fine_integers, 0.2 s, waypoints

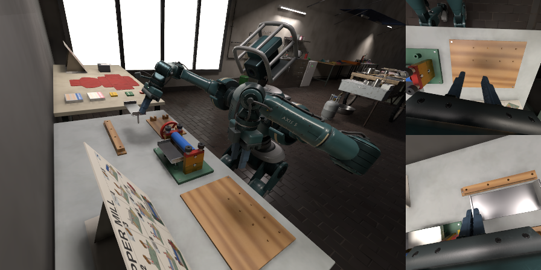R 528 -228 171, 49 0 -87, -1 -100 0, 3. L 387 265 174, -1 1 -100, 20 98 0, 38. Base. Camera 790 593 522, -53 -70 -48, -82 56 11
52840,-22758,17084,-30382,123,-7970,330,38733,26524,17352,-3215,-31139,-65,3789,0,0,0

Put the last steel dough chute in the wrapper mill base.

49926,-18573,18811,-30390,80,-8032,30,38740,26546,17362,-3215,-31148,-61,3789,-1,-8,-2
